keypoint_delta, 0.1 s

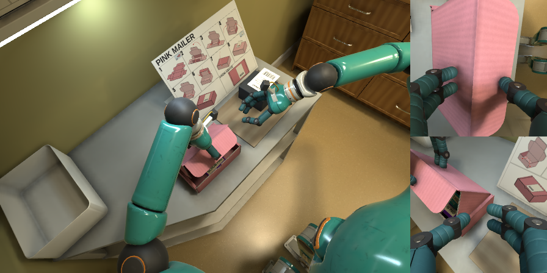R 68 610 396, -76 64 1, 2 1 100, 21, tips 0 -20 145, 12 19 147, -12 19 147. L -61 629 289, 13 99 9, 70 -3 -71, 54, tips 0 36 145, 12 -35 146, -12 -35 147. Base. Camera 792, -9 88 46, 99 10 0

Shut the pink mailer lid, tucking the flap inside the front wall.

R511495529512513496498502485t500500500 L505508494485506517491495511t500500499i500500500m500500500 B500500500
